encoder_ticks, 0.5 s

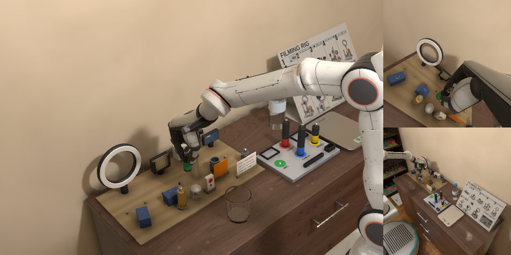R joints -15 8 109 -23 31 15, 653 153 965, 1 1 -100, 100 6 1, 8, tips 22 46 176, 22 87 178, 10 64 89, -14 60 80, -31 59 72. Torso joints 442. Base. Camera -320 829 1862, 67 -49 -55, -62 -78 -7
1879,2143,3285,1785,2398,2222,8,22,46,176,22,87,178,10,64,89,-14,60,80,-31,59,72,442,0,0,2048

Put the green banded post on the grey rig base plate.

2084,2058,3361,2185,2433,1588,0,23,67,169,25,68,171,10,64,89,-14,60,80,-30,59,73,442,0,0,2048
